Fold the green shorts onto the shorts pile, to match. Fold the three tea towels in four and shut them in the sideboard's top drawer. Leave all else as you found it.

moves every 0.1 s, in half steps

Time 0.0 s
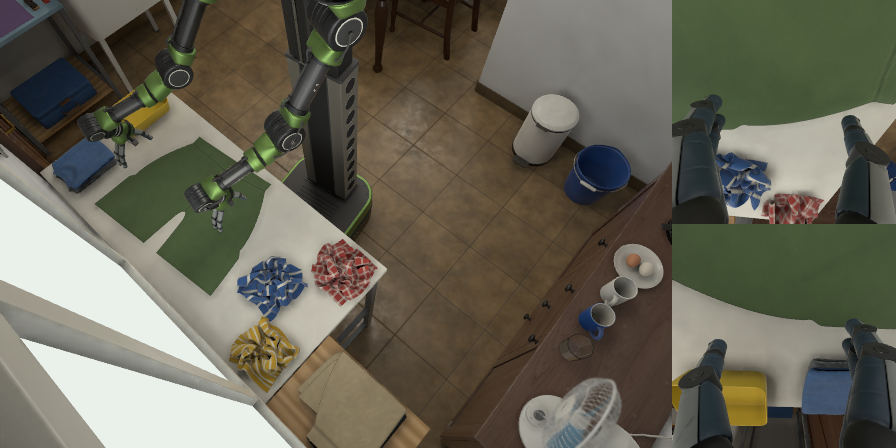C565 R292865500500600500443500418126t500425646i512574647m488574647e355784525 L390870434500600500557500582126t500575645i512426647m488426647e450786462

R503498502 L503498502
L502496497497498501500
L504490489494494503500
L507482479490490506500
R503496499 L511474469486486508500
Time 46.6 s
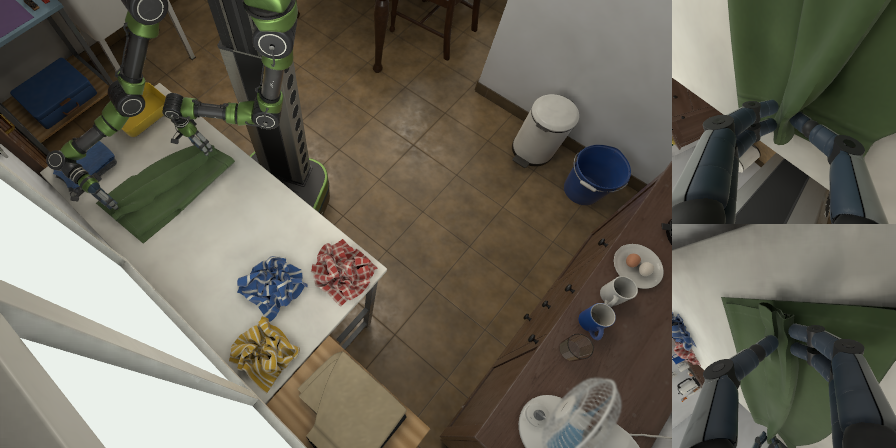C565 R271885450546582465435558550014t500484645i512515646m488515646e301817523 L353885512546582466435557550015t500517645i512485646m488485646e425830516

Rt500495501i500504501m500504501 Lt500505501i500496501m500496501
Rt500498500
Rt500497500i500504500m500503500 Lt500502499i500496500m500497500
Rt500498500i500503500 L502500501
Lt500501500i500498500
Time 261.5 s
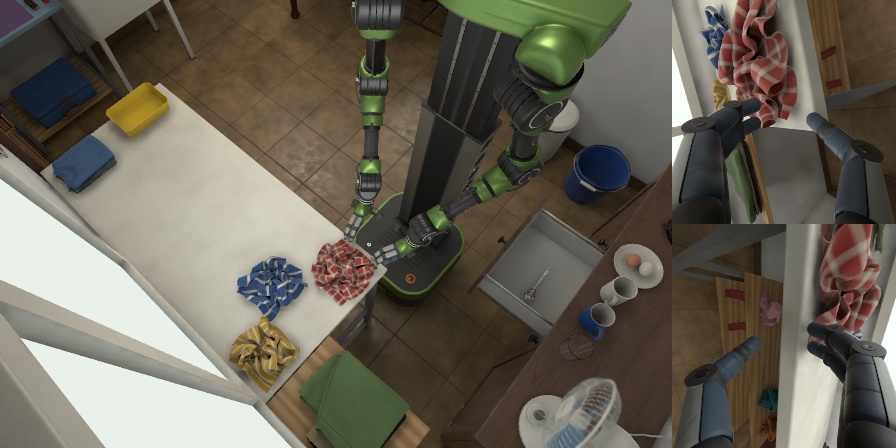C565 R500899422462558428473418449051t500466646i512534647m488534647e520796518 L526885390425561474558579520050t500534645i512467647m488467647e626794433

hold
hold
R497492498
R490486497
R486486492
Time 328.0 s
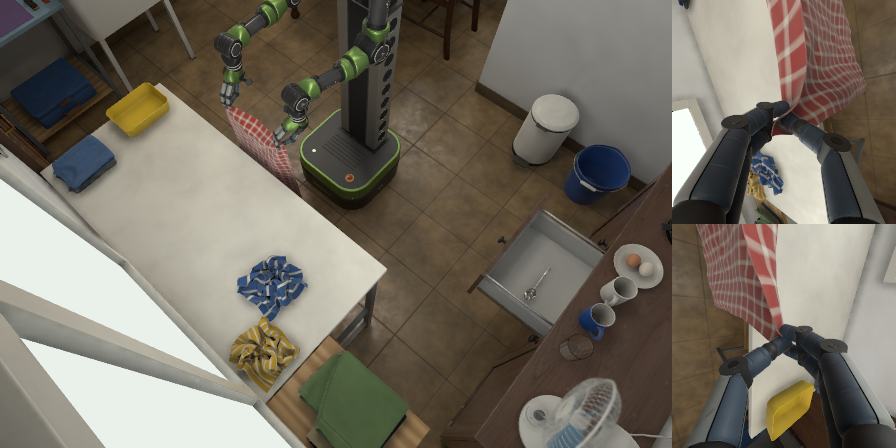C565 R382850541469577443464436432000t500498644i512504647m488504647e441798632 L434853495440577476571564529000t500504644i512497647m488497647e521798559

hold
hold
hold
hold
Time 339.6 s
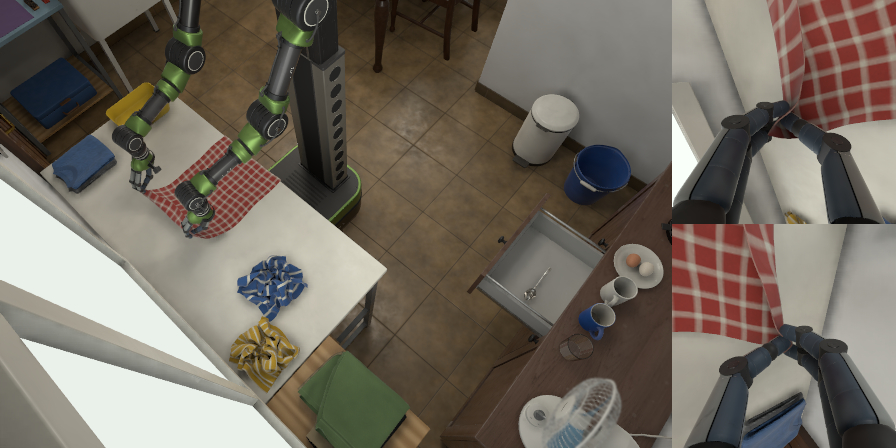C565 R305868460472582449461442428000t500499644i512504647m488504647e362786542 L357869414447582479576557530000t500503644i512497647m488497647e436787475

R537458544501498498500 L532456537
R544456553 L537454544500504500500
R548460557 L541458549500504500500
R549468558 L545466551500504500500
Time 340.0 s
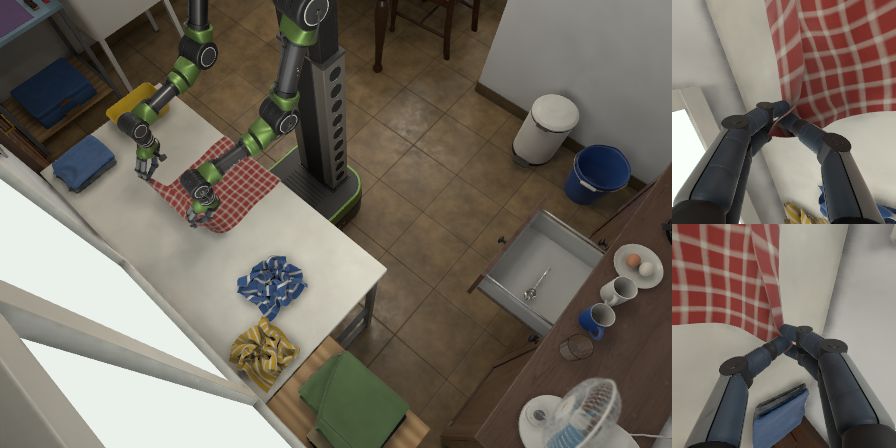C565 R312861469473582449462443427000t500499644i512504647m488504647e370792552 L363861421446582480577557529000t500503644i512497647m488497647e444792482

R551476559 L548474553502504501500
R555482561497500501500 L550482557501502503500
R556486562496500502500 L554486559500502504500
R560488564496500502500 L557490561
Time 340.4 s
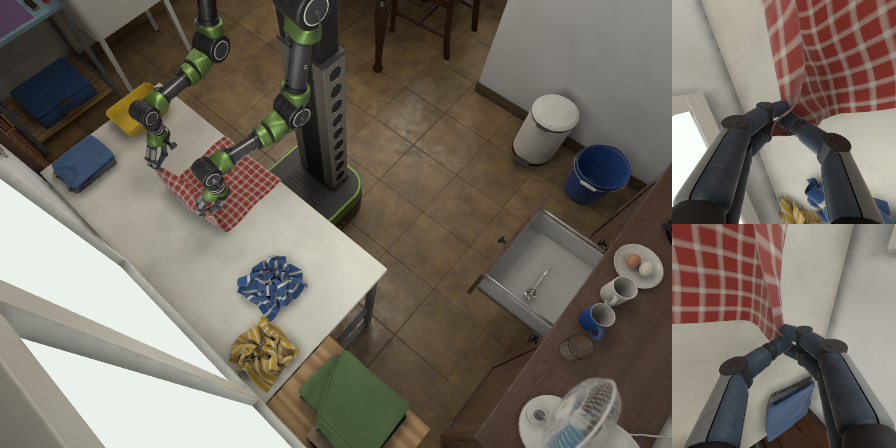C565 R321858479473581448462442428000t500499644i512504647m488504647e378797564 L371858430445581481576559528000t500503644i512497647m488497647e454796491

R560490564496500502500 L559490562498500503500
R560494564496500502500 L559492562498500503500
R560496564495500501500 L559496562497500505500
R561498563495500501500 L557498561499500506500
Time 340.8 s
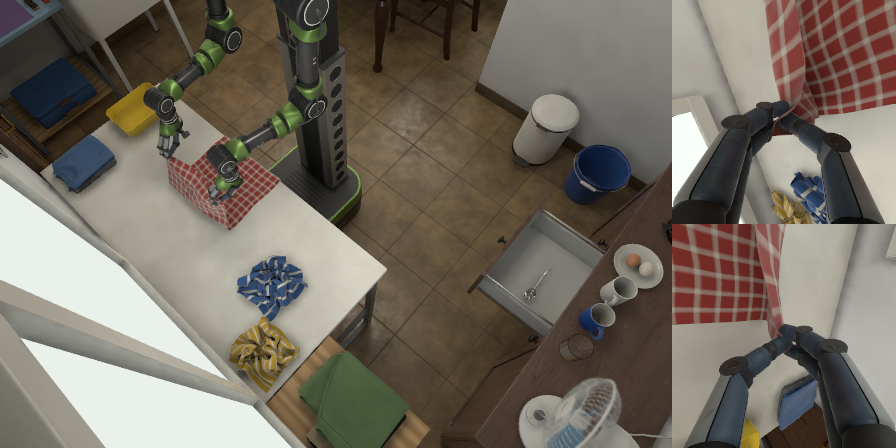C565 R330857489472580446463439430000t500499644i512504647m488504647e387799576 L381857441443580480575561527000t500503644i512497647m488497647e465799500

R559502562495500501500 L558504559499500506500
R557508561496500502500 L557508558499500506500
R556518562495500504500 L557516558
R556524562495500504500 L554524559497500505500
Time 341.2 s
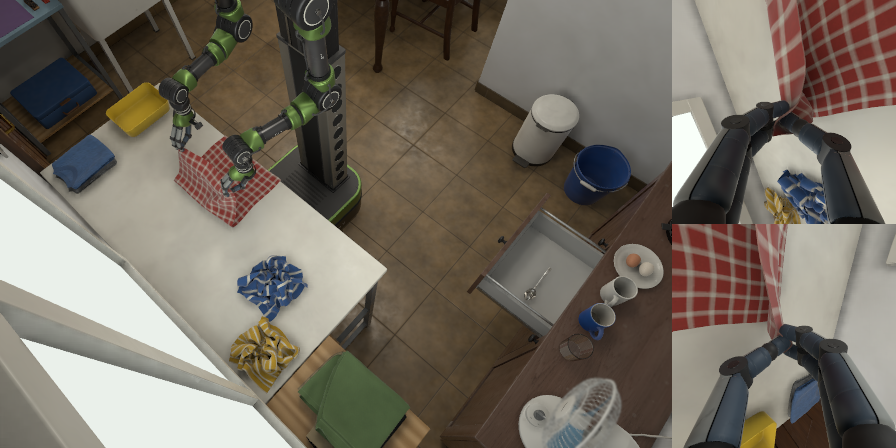C565 R340859500470578444464437431000t500499644i512504647m488504647e396798589 L390859450441578479573563526000t500503644i512497647m488497647e477798509

R556530562494500503500 L554530559497500505500
R556534560 L554536559499500506500
R556538560495500501500 L553536556499500506500
R554540559495500501500 L554538554499500506500
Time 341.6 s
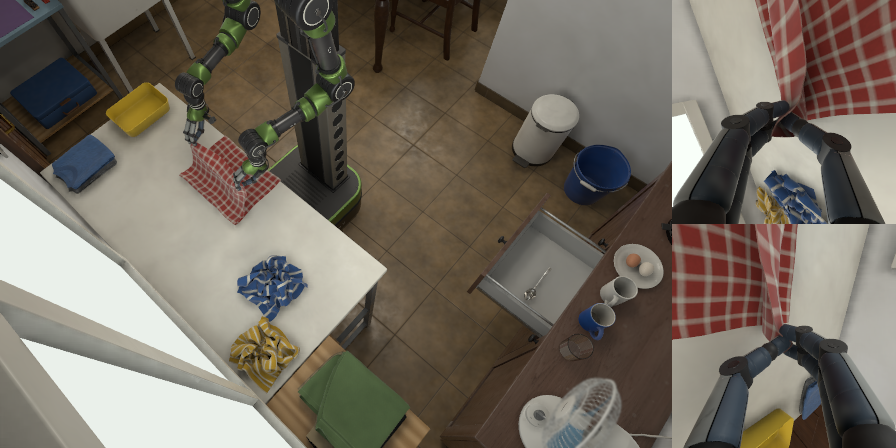C565 R349864509469575442464434433000t500499644i512504647m488504647e403796601 L399865460438575478571566526000t500503644i512497647m488497647e488796517

R550542557494500503500 L551540552497500505500
R550544554 L551542552497500505500
R548548553496500502500 L549546551497500505500
R547552550496498502500 L547550550499500506500
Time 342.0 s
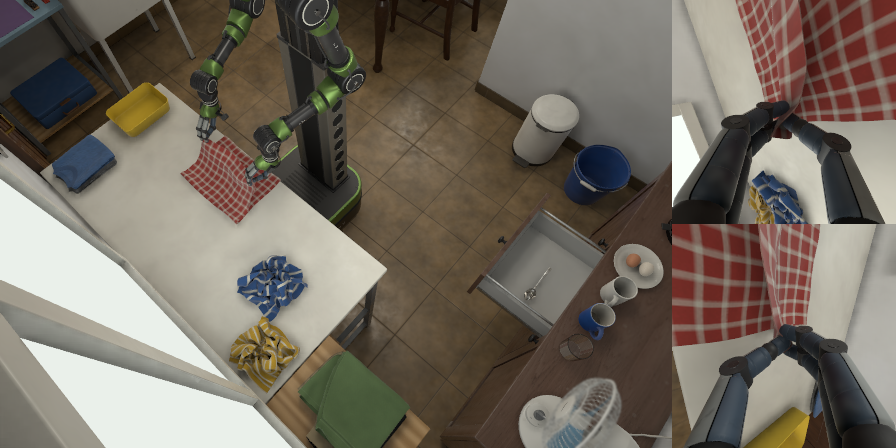C565 R357872518468573440465432435000t500498644i512504647m488504647e407792611 L407872469436573477569568525000t500503644i512497647m488497647e497793523

R546554549495500501500 L546552549
R544556548495500501500 L547554547500502504500
R540554546496500502500 L544552544498502503500
R538552543 L541550542
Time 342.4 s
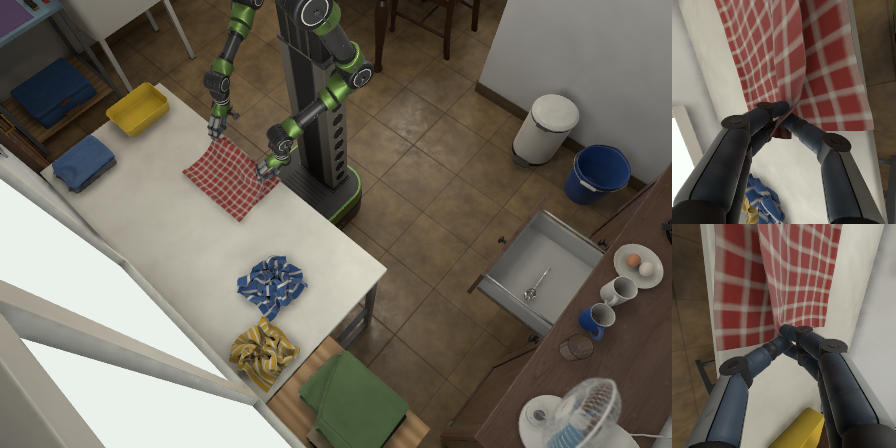C565 R364881526467571438466430437000t500498644i512504647m488504647e407789618 L414881476434571477567570524000t500504644i512497647m488497647e504790525

R532546537 L533544535499500502500
R524536527 L526536527
R515524518 L516524516
L509512508
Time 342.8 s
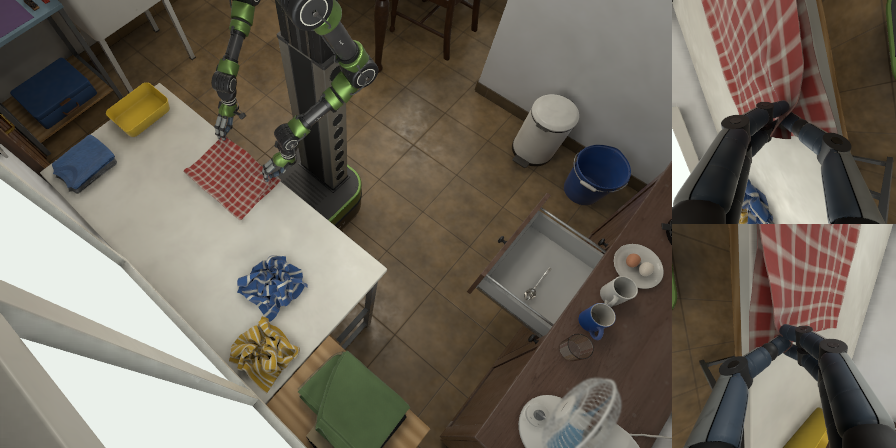C565 R368887531467571438467430437000t500498644i512504647m488504647e405788622 L418887481434571476567571524000t500504644i512497647m488497647e507789525

hold
L502502501
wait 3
R500500500
R498500499 L498500499
R498502499 L497500498
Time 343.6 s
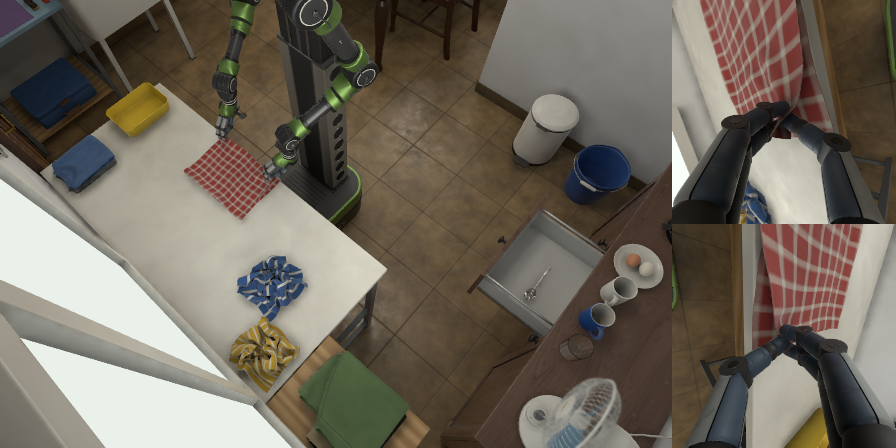C565 R368887531467571438467430437000t500498644i512504647m488504647e405788622 L419887481434571476567570524000t500504644i512497647m488497647e507789524

hold
hold
hold
L500502500
R502502501 L502504501
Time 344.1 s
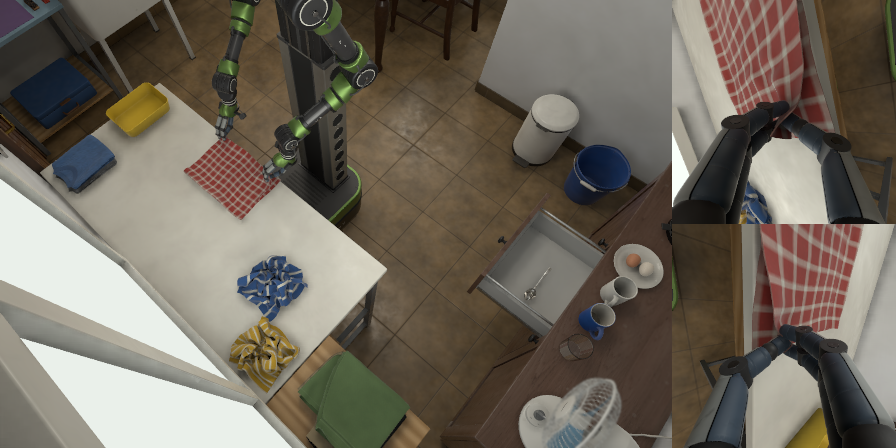C565 R368888531467571438467430437000t500498644i512504647m488504647e405788622 L418887481434571476567570524000t500504644i512497647m488497647e507789524

R503506502 L503506502
R505508503 L505508503
R504510505 L504510505
R504510505497500501500 L506512506500498500500
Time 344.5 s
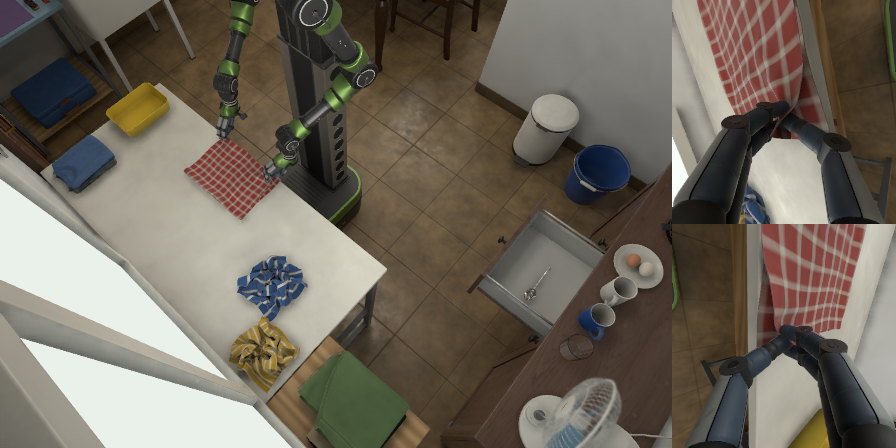C565 R369889532467571438467430437000t500498644i512504647m488504647e405788622 L419889481434571476567570524000t500504644i512497647m488497647e507789524

R504512505 L506512506
R506512506 L504512505
R504510505 L504510505
R502506504
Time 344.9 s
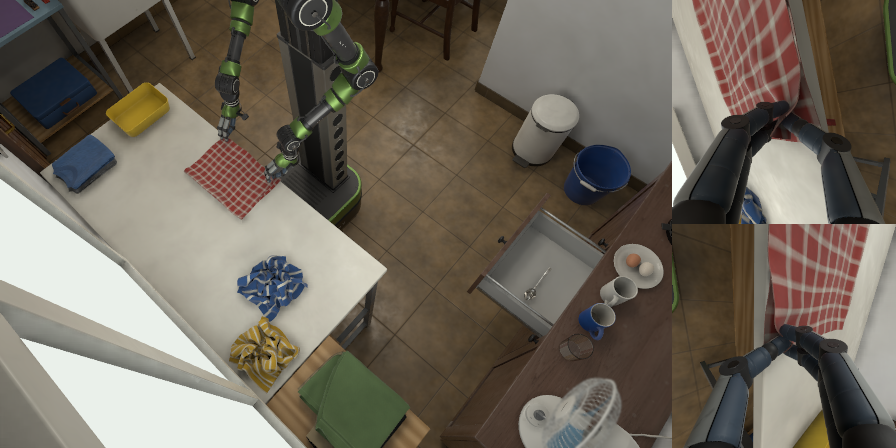C565 R370891532467570437467429438000t500498644i512504647m488504647e404788622 L420891482434571476567571524000t500504644i512497647m488497647e507789523

L502504501
hold
hold
L500500500
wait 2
R499496497500502500500t500521487i500481489m500481489 L498496499t500479487i500519489m500519489
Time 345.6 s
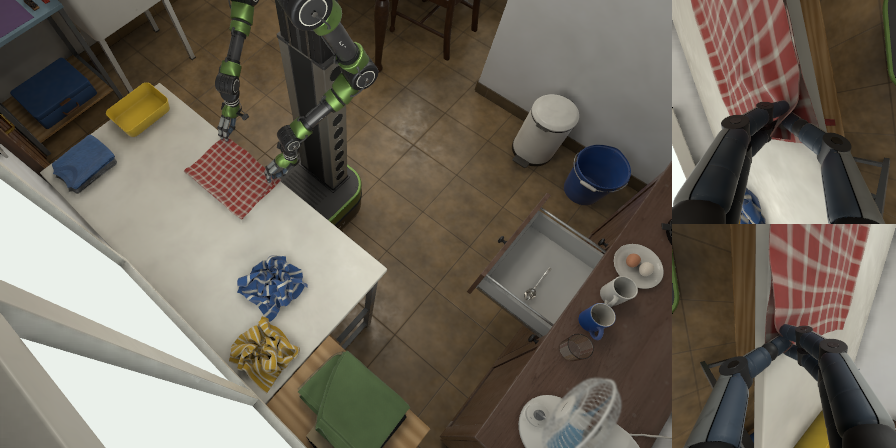C565 R370891533467570437467429438000t500498644i512504647m488504647e404788622 L420891482434571476567570524000t500504644i512497647m488497647e507789523

R499494495t500511494i500489494m500489494 L494494499499500502500t500488494i500510494m500511494
R498492492t500491500i500506499m500506499 L492492498t500507500i500492499m500493499
R497492494t500493501i500503499m500502499 L494492499t500505501i500495499m500496499
R501492503t500484502i500512500m500511500 L506492501t500515502i500487500m500487500
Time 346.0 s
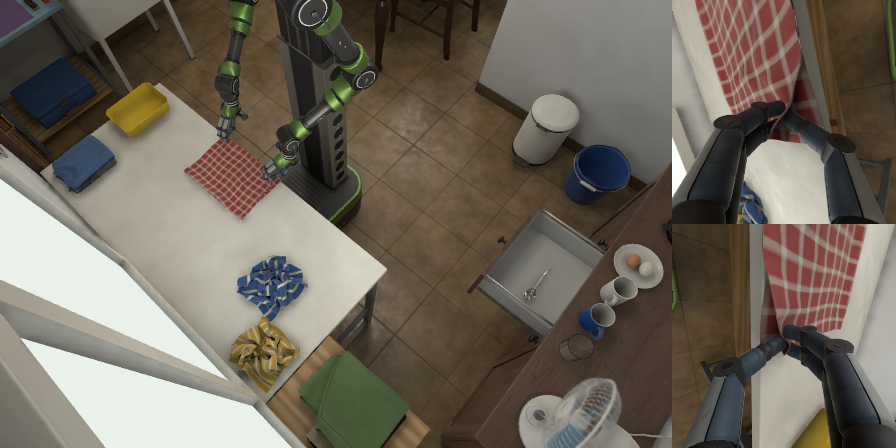C565 R369890531466570437466429438000t500492645i512507646m488507646e403788622 L419890482433570476566571524000t500508645i512492646m488493646e508789523

R506492513t500491502i500506500m500506501 L519492506t500508502i500493501m500493500
R512492523t500488500i500512500m500512500 L532492512t500512500i500489500m500488500
R515492530t500497500i500503500m500504500 L540492514t500503500i500497500m500497500
R517494531t500491500i500510500m500510500 L544494516t500509500i500490500m500490500
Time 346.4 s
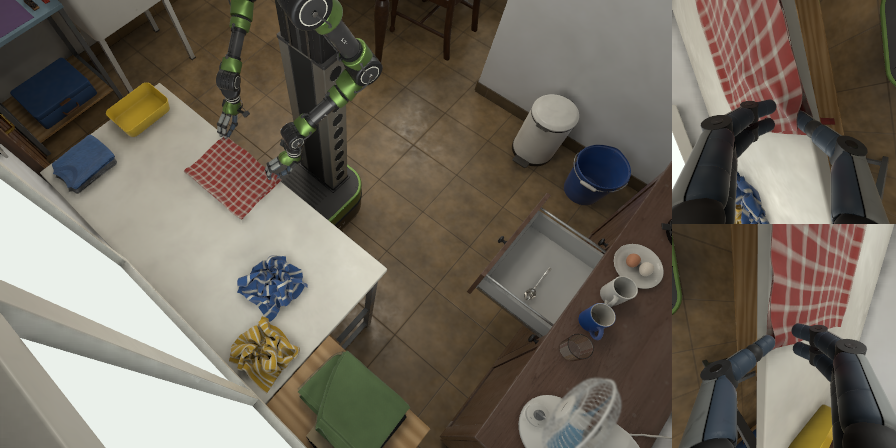C565 R371889535466570437466429438019t500481646i512517647m488517647e404786625 L424889484433570476566571524019t500519646i512483646m488483647e511787526

R515494530t500492500i500509500m500509500 L542494515t500509500i500491500m500491500
R510496522 L529496510
hold
Lt500501500
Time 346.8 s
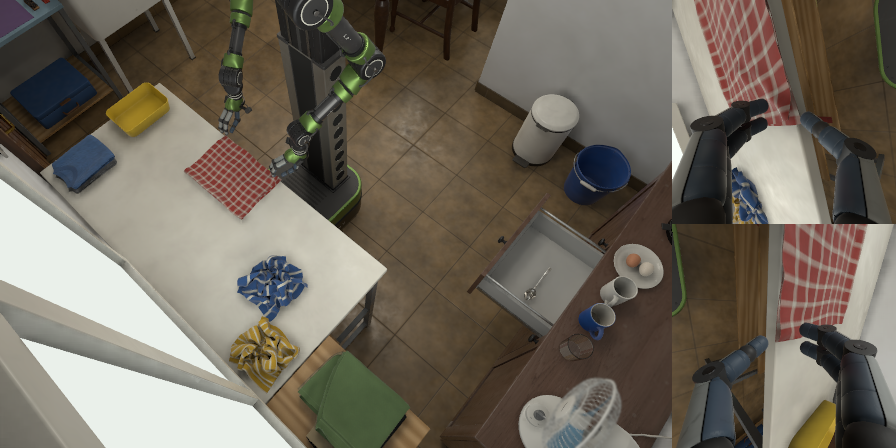C565 R373888539466570437466429438035t500473646i512525647m488525647e402784629 L429888486433570476566571524036t500527646i512475646m488474647e513784530

hold
R501500498
hold
hold
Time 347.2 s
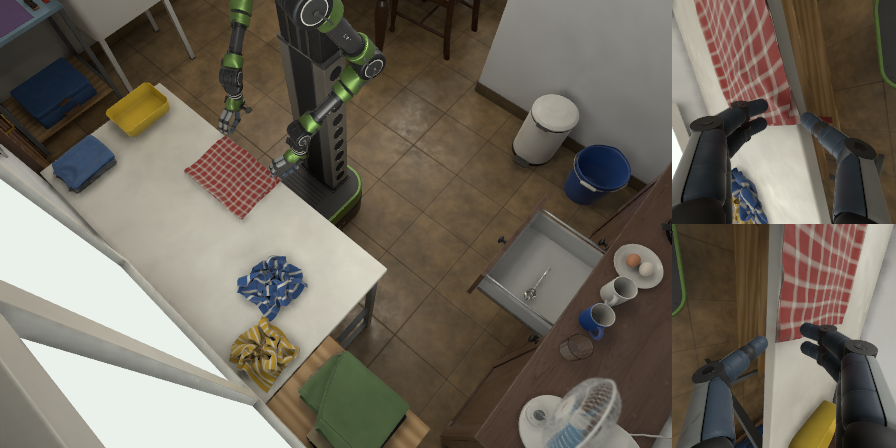C565 R373888539466570437467429438035t500473646i512526647m488526647e402784629 L429888485433570476566571524036t500527646i512474646m488474647e513784530

hold
R497490498503500499500t500499500i500501500m500501500 L501492505501498498500t500501500i500499500m500499500
R494478499504498500500t500497500i500502500m500503500 L502482513505496496500t500502500i500498500m500498500
R489462496507496500500 L501470519507492495500
R486452496507494500500t500497500i500504500m500503500 L498462524512488495500t500503500i500496500m500497500
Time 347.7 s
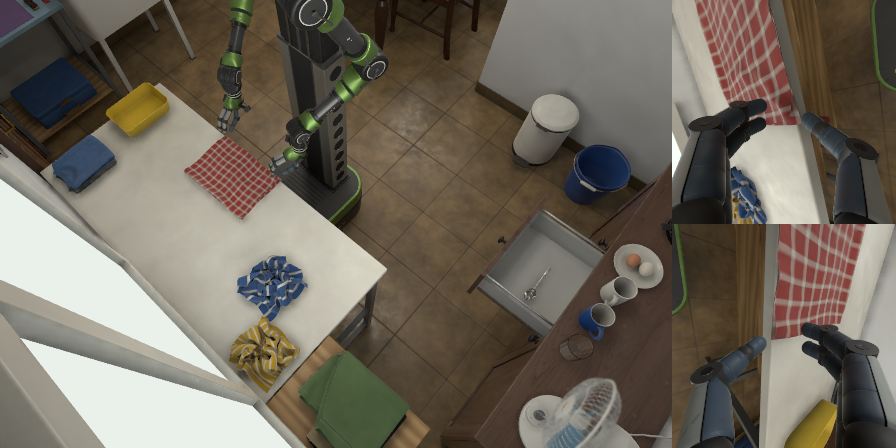C565 R372885539467572438467430436039t500471646i512527647m488528647e404784629 L429886487435572476567569527039t500529646i512473646m488473647e516783527

R487452499511492497500t500498500i500503500m500502500 L496460528515482495500i500497500
R493460508516488496500t500497500i500503500m500503500 L495464529515476495500t500503500i500497500m500497500
R504480521523484492500i500502500 L496476528515472495500i500498500
R512498532527482490500t500498500i500502500m500503500 L494488527515468497500t500503500i500498500m500497500
